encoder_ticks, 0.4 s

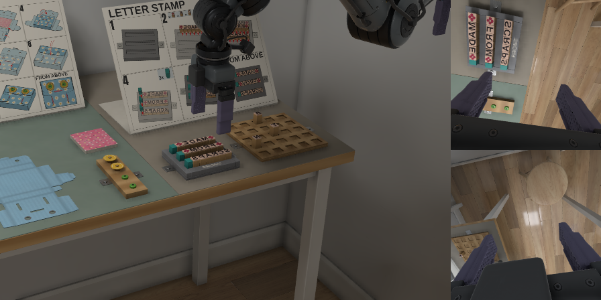R joints 44 -14 -15 63 1 -109 19, 617 -31 317, 0 0 -100, 0 -100 0, 94. L joints 50 34 -107 131 -83 -51 9, 150 147 152, 0 0 -100, 0 -100 0, 94. Torso joints 771. Base. Camera -544 -1035 794, 47 75 -46, 86 -50 5
2546,1885,1876,2767,2062,811,2270,94,2615,2438,830,3543,1099,1466,2154,94,771,0,0,2048

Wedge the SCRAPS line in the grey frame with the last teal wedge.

done
